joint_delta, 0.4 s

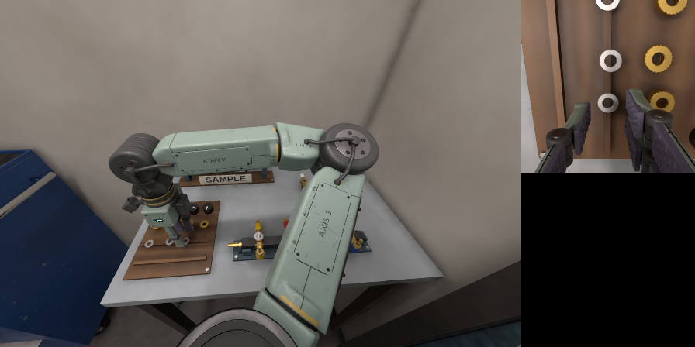R joints 54 111 -73 131 -63 89 4, 542 100 46, 0 0 -100, 97 -23 0, 32. Torso joints 586. Base. Camera 237 -26 468, 73 -23 -64, -30 -95 0

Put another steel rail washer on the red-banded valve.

R501490481513478483504500 B500500500
